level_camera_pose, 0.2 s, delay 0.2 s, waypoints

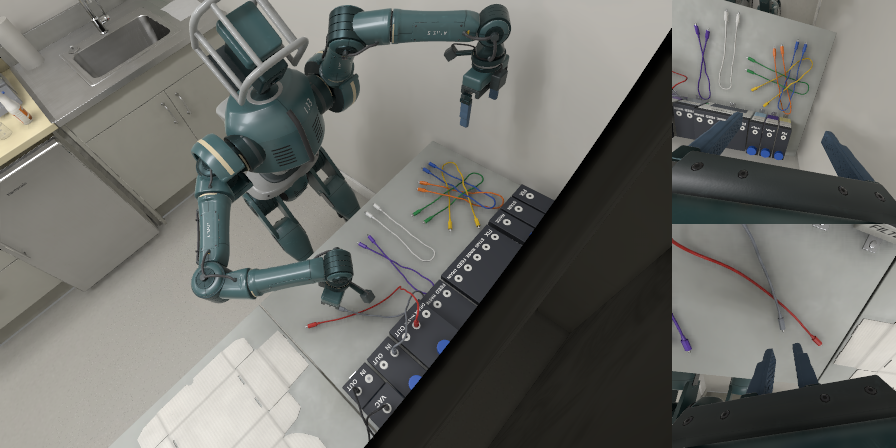R -173 924 378, -21 98 7, -33 0 -94, 25. L 237 667 741, 0 100 0, 72 0 70, 110. Base. Camera 1039, -16 82 54, 98 19 0
R457731345479598507467500406025 L559667435500600500572500570110 B500500500

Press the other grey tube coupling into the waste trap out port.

R457733344479598507467500405025
